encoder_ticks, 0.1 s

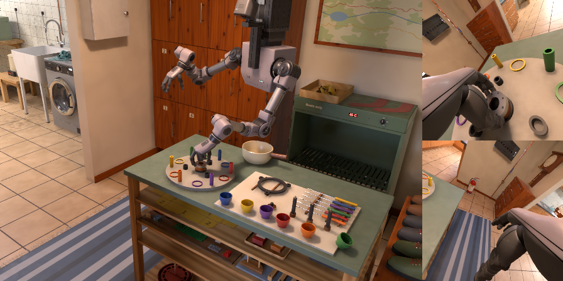R joints 28 51 121 -129 101 -156, 459 -313 292, 0 0 -100, 100 0 0, 96, tips 15 -12 123, 26 105 124, 5 106 125, -16 106 122, -40 102 103. L joints 24 -1 90 12 -78 -18, 605 225 62, 1 -2 -100, -94 34 -2, 51, tips 14 -13 124, 23 -79 125, 5 -79 125, -12 -42 56, -28 -41 51. Torso joints 731. Base. Camera 1517 1615 931, -52 -75 -41, -83 56 3
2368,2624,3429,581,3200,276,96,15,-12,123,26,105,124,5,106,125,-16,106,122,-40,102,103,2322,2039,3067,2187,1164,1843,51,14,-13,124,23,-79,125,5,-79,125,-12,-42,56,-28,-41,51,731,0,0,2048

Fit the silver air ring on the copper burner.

2368,2624,3429,582,3200,276,96,15,-12,123,26,105,124,5,106,125,-16,106,122,-40,102,103,2323,2035,3061,2176,1165,1840,36,16,-31,121,22,-70,124,5,-69,123,-12,-42,56,-27,-40,51,731,0,0,2048
